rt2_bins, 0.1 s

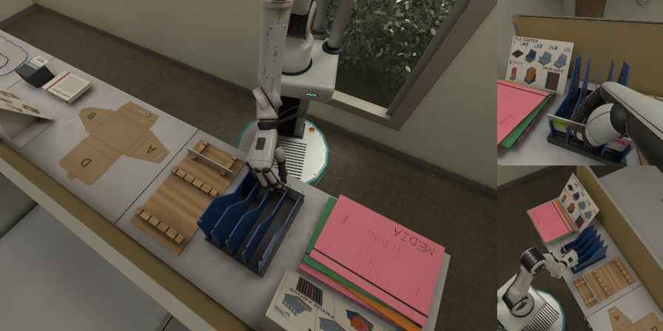R 554 63 111, 23 46 -86, 95 -31 9, 2, tips 21 54 176, 34 77 178, 8 77 178, -15 61 79, -31 60 72. Base. Camera 929 84 874, -47 -17 -86, -25 97 -5

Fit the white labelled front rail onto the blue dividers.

0 128 128 128 128 128 128 244 128 127 128 128 129 128 128 128 128 128 128 128 128 128 128 128 128 128
